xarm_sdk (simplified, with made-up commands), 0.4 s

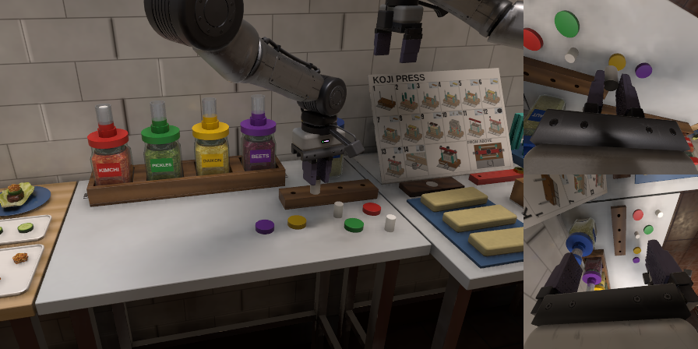R 160 -61 349, -1 1 -100, -98 17 1, 94. L 70 207 135, 0 -1 -100, 9 100 -1, 20. Base. Camera -560 677 515, 79 -43 -44, -47 -88 0
right.set_servo_cartesian([160.0, -60.5, 349.4, 179.6, 0.3, -100.0])
right.set_gripper_position(850)
left.set_servo_cartesian([70.3, 207.3, 135.4, -179.7, 0.1, 174.8])
left.set_gripper_position(182)
base.move(0.0, 0.0, 0.0)

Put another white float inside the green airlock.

right.set_servo_cartesian([160.1, -60.5, 349.5, 179.7, 0.3, -100.0])
left.set_servo_cartesian([162.3, 268.2, 200.1, -179.7, 0.1, 174.8])
left.set_gripper_position(146)
base.move(0.0, -0.1, 0.0)
